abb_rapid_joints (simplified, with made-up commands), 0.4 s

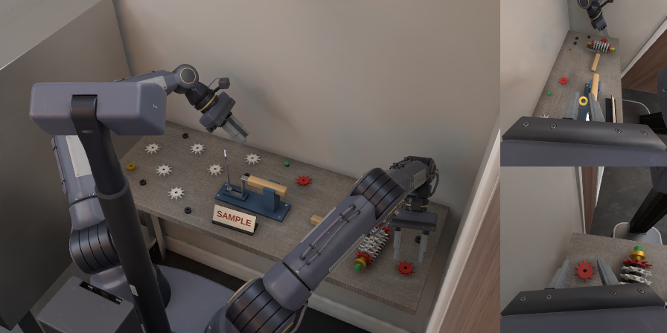R joints 16 60 -3 54 -35 100 -22, 469 -419 58, -65 -18 -74, -27 96 0, 51. L joints 34 45 57 83 -14 59 112, 544 93 228, 8 -72 -69, -99 -10 0, 16. Torso joints 510. Base. Camera -430 -478 1192, 63 36 -69, 46 -89 -4
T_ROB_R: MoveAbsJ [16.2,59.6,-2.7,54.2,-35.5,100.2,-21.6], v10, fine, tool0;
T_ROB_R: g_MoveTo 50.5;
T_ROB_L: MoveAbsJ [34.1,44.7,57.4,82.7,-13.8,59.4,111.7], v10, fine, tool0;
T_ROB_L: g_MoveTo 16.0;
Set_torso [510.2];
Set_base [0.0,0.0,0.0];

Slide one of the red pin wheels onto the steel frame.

T_ROB_L: MoveAbsJ [44.5,40.7,61.0,87.7,-10.1,62.4,105.4], v150, fine, tool0;
T_ROB_L: g_MoveTo 0.0;
Set_base [0.0,-0.1,0.0];
